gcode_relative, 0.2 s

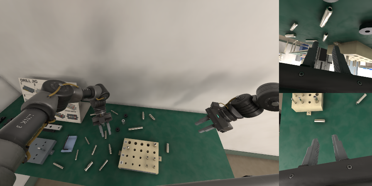R 350 -330 210, 0 58 -82, 100 0 0, 30. L 418 179 62, -73 -20 -66, 26 -97 0, 32. Base. Camera 130 -6 725, 68 -5 -73, -8 -100 0

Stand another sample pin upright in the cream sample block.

T2 G91 G1 X-6.6 Y-1.4 Z-6.0
